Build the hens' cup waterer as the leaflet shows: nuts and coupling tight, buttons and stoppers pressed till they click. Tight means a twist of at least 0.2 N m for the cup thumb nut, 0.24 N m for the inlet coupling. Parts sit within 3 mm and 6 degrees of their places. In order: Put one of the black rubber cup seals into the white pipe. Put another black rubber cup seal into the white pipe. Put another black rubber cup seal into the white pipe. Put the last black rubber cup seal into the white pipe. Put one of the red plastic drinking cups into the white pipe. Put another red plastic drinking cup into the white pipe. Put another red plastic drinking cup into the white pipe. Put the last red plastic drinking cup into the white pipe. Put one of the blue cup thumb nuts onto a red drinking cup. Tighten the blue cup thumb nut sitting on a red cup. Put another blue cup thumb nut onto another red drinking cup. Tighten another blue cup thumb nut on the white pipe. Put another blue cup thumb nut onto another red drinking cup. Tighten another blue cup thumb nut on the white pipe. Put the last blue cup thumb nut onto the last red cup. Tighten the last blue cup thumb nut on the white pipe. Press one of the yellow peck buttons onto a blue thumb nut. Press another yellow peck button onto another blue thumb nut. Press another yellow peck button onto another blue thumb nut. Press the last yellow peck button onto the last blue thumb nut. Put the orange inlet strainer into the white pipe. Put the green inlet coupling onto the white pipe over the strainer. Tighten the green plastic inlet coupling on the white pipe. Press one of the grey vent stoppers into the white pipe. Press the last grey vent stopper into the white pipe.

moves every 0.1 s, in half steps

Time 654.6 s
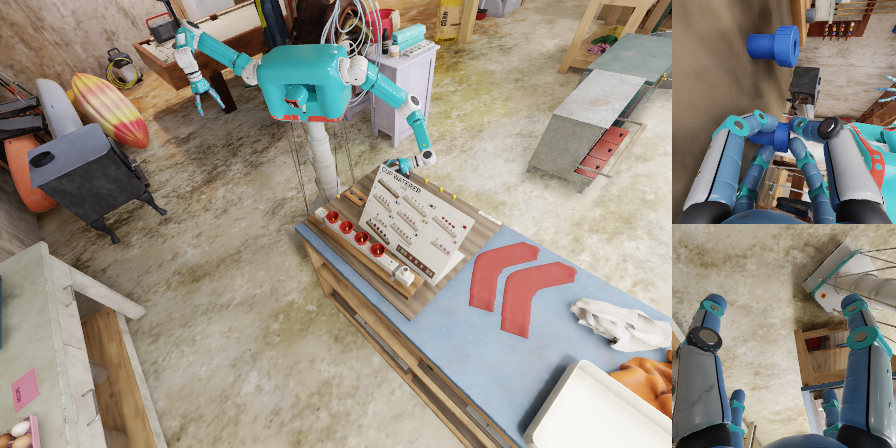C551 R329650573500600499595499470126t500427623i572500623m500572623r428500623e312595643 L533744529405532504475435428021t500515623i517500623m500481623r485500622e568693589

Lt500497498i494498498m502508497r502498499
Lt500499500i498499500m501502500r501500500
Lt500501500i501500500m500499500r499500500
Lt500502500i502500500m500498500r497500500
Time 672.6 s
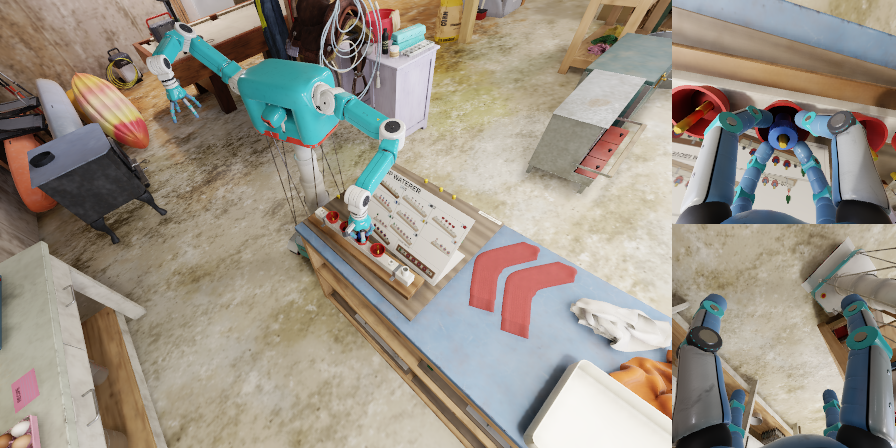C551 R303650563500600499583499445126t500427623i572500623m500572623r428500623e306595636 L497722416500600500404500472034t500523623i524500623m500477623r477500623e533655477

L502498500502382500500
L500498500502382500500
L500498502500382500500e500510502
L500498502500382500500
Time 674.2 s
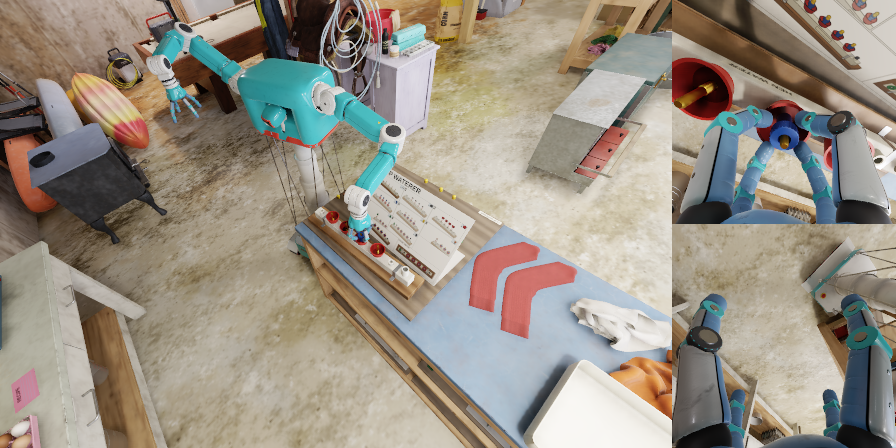C551 R303650563500600499583499445126t500427623i572500623m500572623r428500623e306595636 L497722416500600500589500545034t500523623i524500623m500477623r477500623e533660478

hold
hold
L500498502500504500500t500496500i496500500m500504500r504500500
L500498502500510500500i491500500r505500500
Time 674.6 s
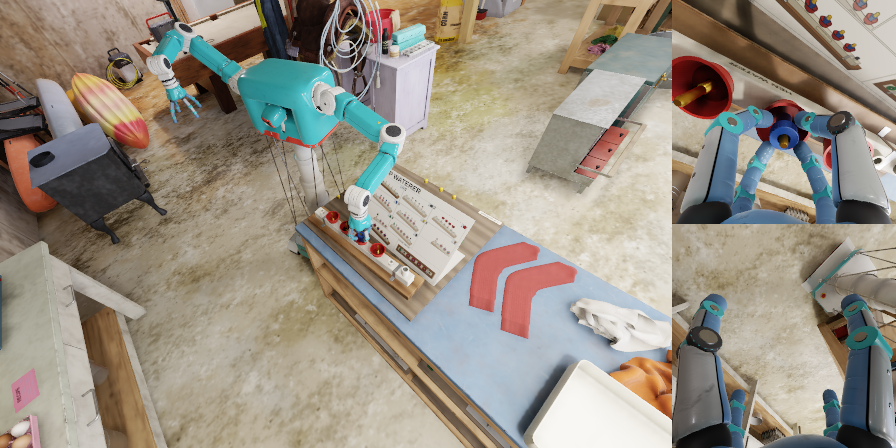C551 R303650563500600499583499445126t500427623i572500623m500572623r428500623e306595636 L497722416500600500590500544031t500522623i522500623m500478623r478500623e533660478

L500496502500524500500t500495500i496500500m500504500
L500496500500542500500t500495500i495500500m500505500r505500500
L500498500500570500500t500496500i496500500m500505500r505500500
L500498500500594500500t500501500i499500500r501500500
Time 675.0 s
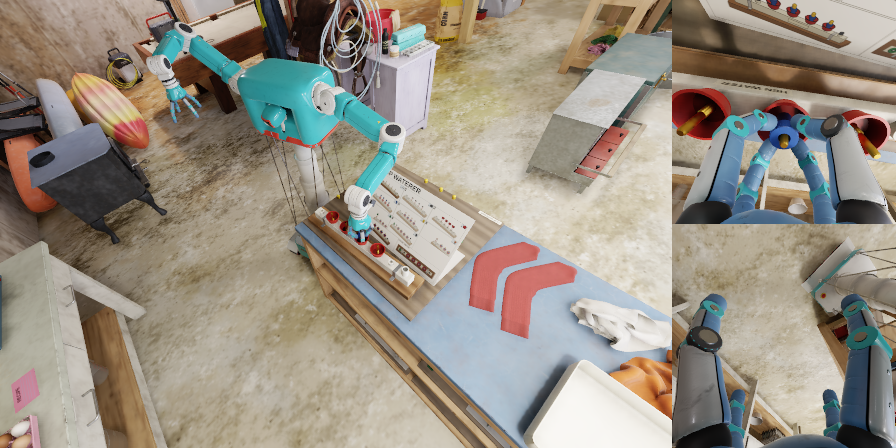C551 R303650563500600499583499445126t500427623i572500623m500572623r428500623e306595636 L497722416500600500600500504023t500518624i518500624m500482624r482500624e533659478

L500498500500606500500t500496498i494500497m500505498r506500497
L500500500498608500500t500490495i486500493m500513493r514500493e500498498
L500498500498610500500t500484492i479500488m500520488r522500488
L500498502498610500500t500484491i478500487m500521487r522500487
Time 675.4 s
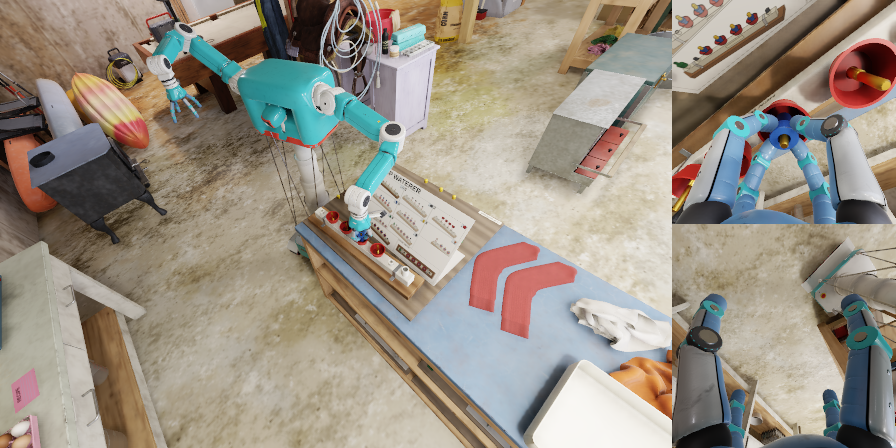C551 R303650563500600499583499445126t500427623i572500623m500572623r428500623e306595636 L497722416500600500571500430020t500517623i517500623m500483622r483500623e533658478

L500498500498610500500t500485492m500520488
L500496500500608500500
L500496500500608500500
L500496500498610500500
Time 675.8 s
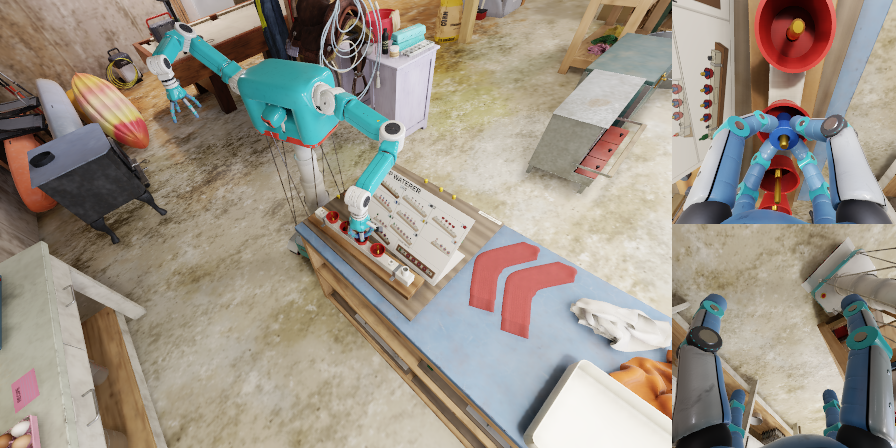C551 R303650563500600499583500445126t500427623i572500623m500572623r428500623e306595636 L497722416500600501497501400020t500517622i517500622m500484622r484500622e533656477

L500496502498610500500
L500496502498608500500
L500496500498608500500
L500496500498610500500
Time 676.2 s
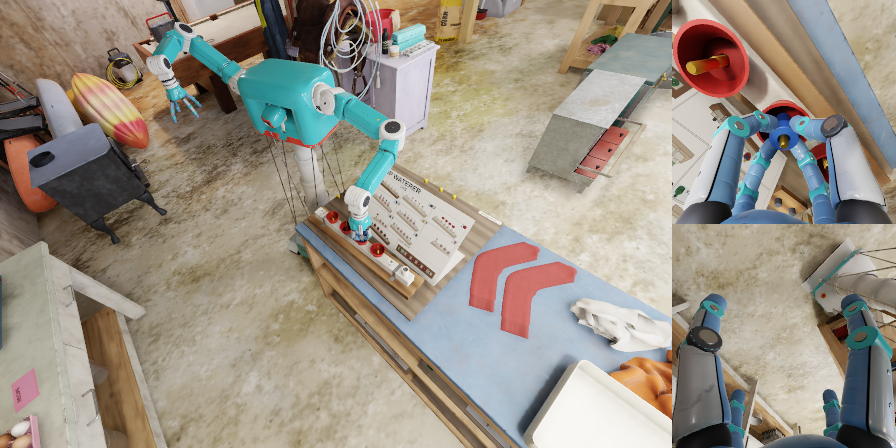C551 R303650563500600499583500445126t500427623i572500623m500572623r428500623e306595636 L497722416500600500424500435020t500517622i517500622m500484622r484500622e533655477

L500496502498610500500
L500496500498608500500e500502500
L500496500500608498500
L500496502498610498500
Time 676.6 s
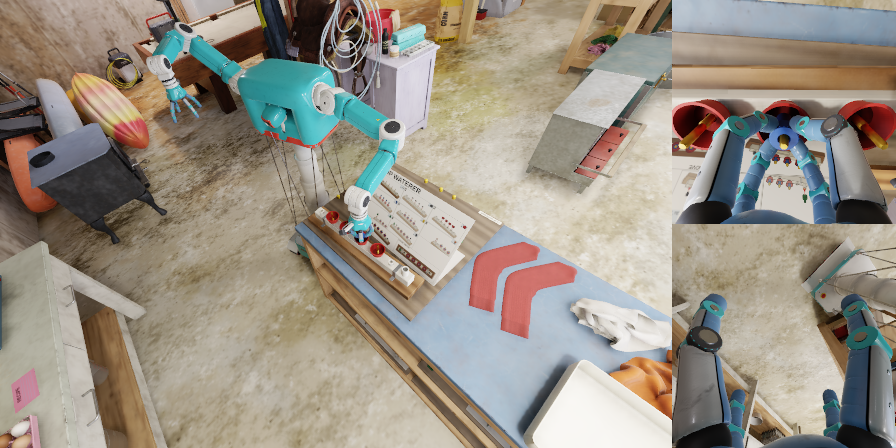C551 R303650563500600499583500445126t500427623i572500623m500572623r428500623e306595636 L497722416500600500400500501020t500517622i517500622m500484622r484500622e533655477

L500496502498610500500
L500496500500608500500
L500496500500608500500
L500496502498610500500
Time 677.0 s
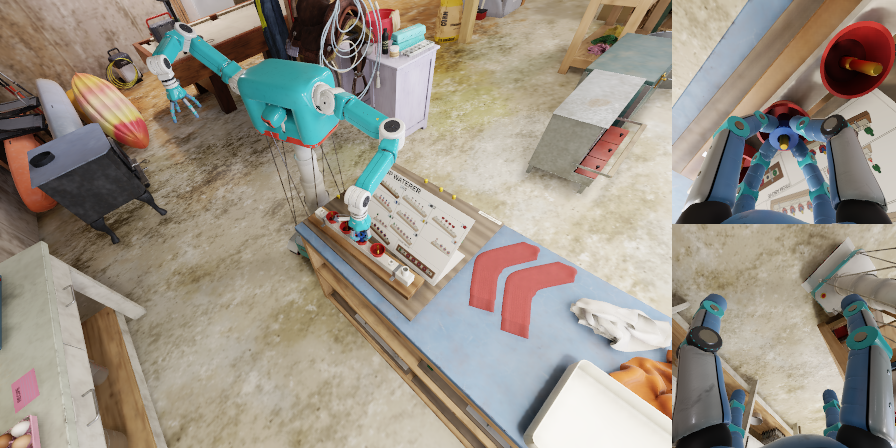C551 R303650563500600499583500445126t500427623i572500623m500572623r428500623e306595636 L497722416500600500441500581020t500517622i517500622m500484622r484500622e533654477

L500496502498610500500
L500496500500608500500
L500496500500608500500
L500496502498602500500
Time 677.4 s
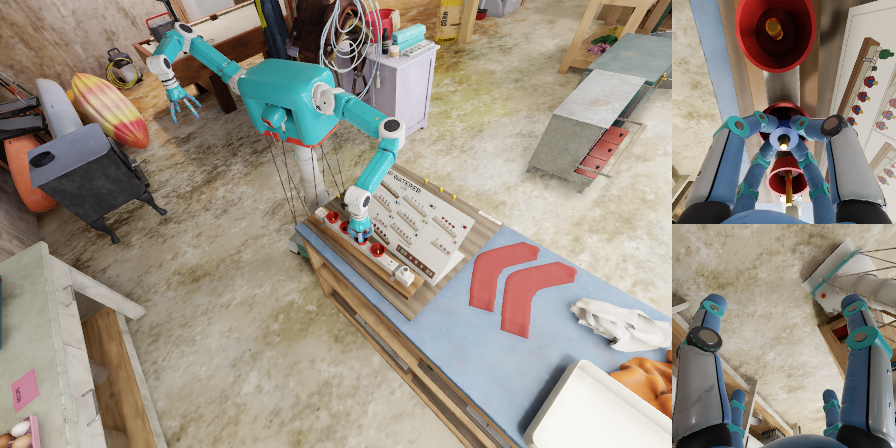C551 R303650563500600499583500445126t500427623i572500623m500572623r428500623e306595636 L497723416500600500519500598020t500517622i517500622m500484622r484500622e533653477

L500496502498564500500
L500496502500522500500
hold
L500496502500500500500
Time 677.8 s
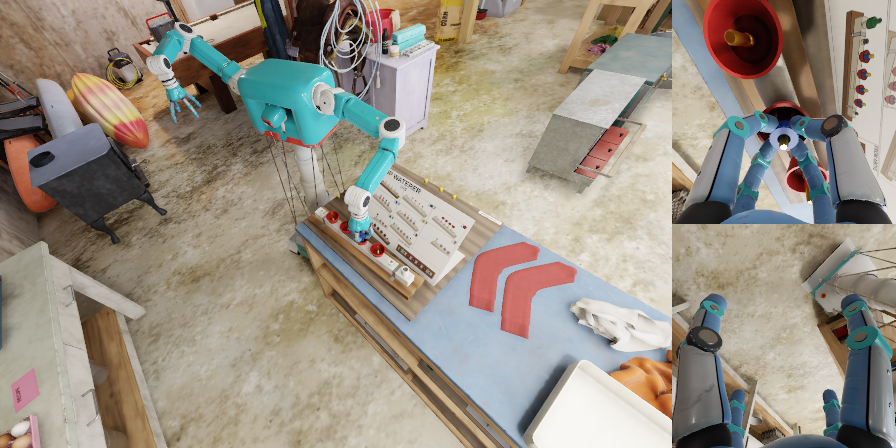C551 R303650563500600499583500445126t500427623i572500623m500572623r428500623e306595636 L497723416500600500537500593020t500517622i517500622m500484622r484500622e533652477

Li479501488r521501488
hold
hold
L500494502
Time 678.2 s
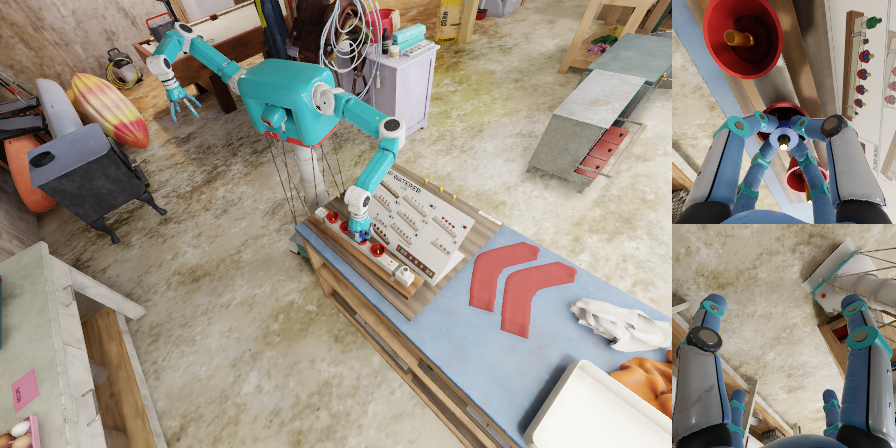C551 R303650563500600499583500445126t500427623i572500623m500572623r428500623e306595636 L497723416500600500537500593020t500517622i517500622m500484622r484500622e533652477

Li479501488r521501488
Li479501488r521501488
Li479501488r521501488
Li479501488r521501488
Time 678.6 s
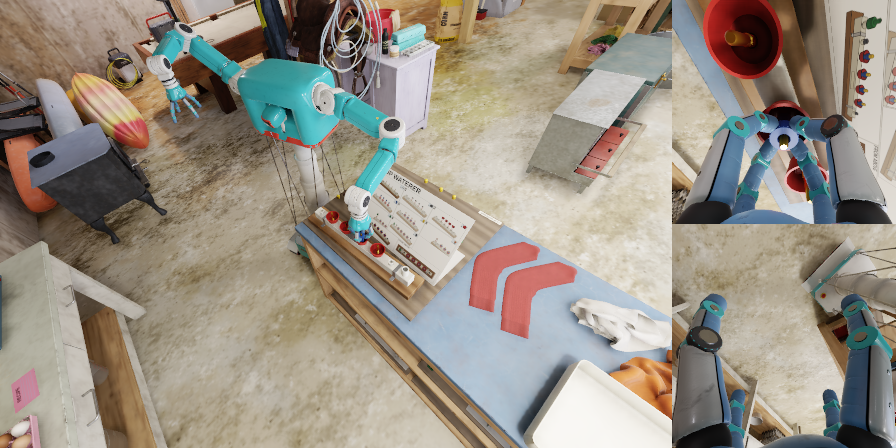C551 R303650563500600499583500445126t500427623i572500623m500572623r428500623e306595636 L497723416500600500537500593020t500517622i517500622m500484622r484500622e533652477

L500494502500498500500t500492497i489501495m500511495r511501495
L500494502500496500500t500499500i499500500m500501500r501500500
L500494502500484500500t500502500i501500500m500499500r499500500
L500496502500468500500t500503500i503500500m500497500r498500500
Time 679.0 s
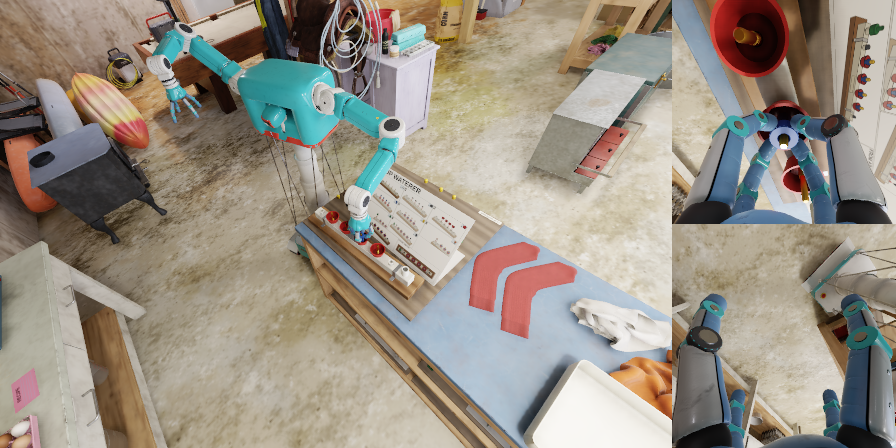C551 R303650563500600499583500445126t500427623i572500623m500572623r428500623e306595636 L497722416500600500528500596024t500518623i518500623m500481623r481500623e533652477

L500496502500442500500t500504499i503500499m500497499r497500499
L500498502500410500500i503500499m500497499r497500499
L502498502500390500500e502510504
L502498502500382502500i502500500
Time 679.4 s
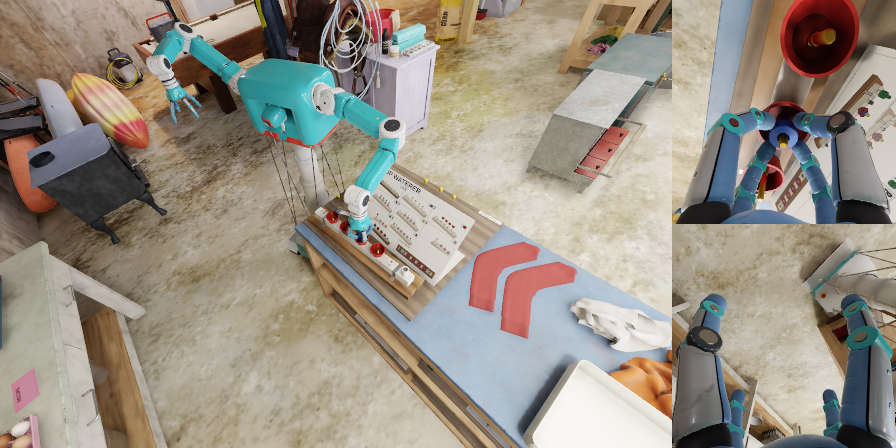C551 R303650563500600499583499445126t500427623i572500623m500572623r428500623e306595636 L497722416500600500460500592030t500522622i521500622m500479622r479500622e533653477

L500498502502382502500m500499501r498500501
L500498502502382500500t500501501i502500501m500499501
L500498500502382500500m500499501
L500498500500382500500t500501501m500499500r499500500
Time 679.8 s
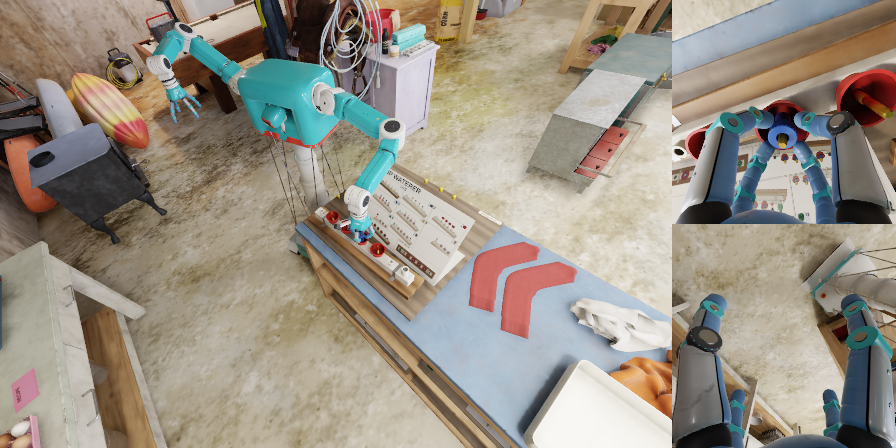C551 R303650563500600499583499445126t500427623i572500623m500572623r428500623e306595636 L497722416500600500403500526032t500523623i523500623m500477623r477500623e533654477

L502498500500382500500t500501500m500499500
L502498502500382502500
L500498502500382502500
L500496500502382500500
